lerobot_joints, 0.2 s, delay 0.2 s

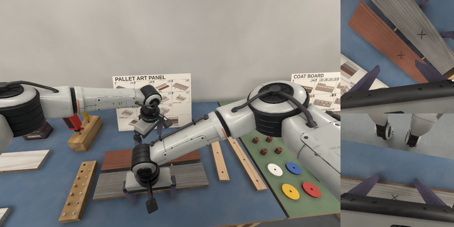R joints 91 -4 -119 94 89 -62 92, 341 63 15, 0 0 -100, -11 99 0, 128. L joints 90 14 -108 72 -90 76 -63, 545 90 76, 7 10 -99, -85 53 -1, 128. Torso joints 377. Base. Head 0 40. Camera 155 0 576, 77 0 -64, 0 -100 0
{"right_j1.pos": 90.9, "right_j2.pos": -4.5, "right_j3.pos": -118.6, "right_j4.pos": 93.7, "right_j5.pos": 88.8, "right_j6.pos": -61.6, "right_j7.pos": 92.0, "right_grip.pos": 100, "left_j1.pos": 90.5, "left_j2.pos": 13.8, "left_j3.pos": -108.0, "left_j4.pos": 72.1, "left_j5.pos": -90.3, "left_j6.pos": 75.9, "left_j7.pos": -62.8, "left_grip.pos": 100, "t1.pos": 377.5, "forward.pos": 0.0, "left.pos": 0.0, "turn_left.pos": 0.0, "pan.pos": -0.1, "tilt.pos": 40.0}

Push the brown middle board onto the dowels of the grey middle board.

{"right_j1.pos": 91.0, "right_j2.pos": -4.5, "right_j3.pos": -118.5, "right_j4.pos": 93.8, "right_j5.pos": 88.9, "right_j6.pos": -61.6, "right_j7.pos": 91.9, "right_grip.pos": 100, "left_j1.pos": 90.1, "left_j2.pos": 15.0, "left_j3.pos": -107.4, "left_j4.pos": 71.0, "left_j5.pos": -89.3, "left_j6.pos": 74.9, "left_j7.pos": -82.4, "left_grip.pos": 100, "t1.pos": 376.4, "forward.pos": 0.2, "left.pos": 0.1, "turn_left.pos": 0.0, "pan.pos": -0.1, "tilt.pos": 40.0}
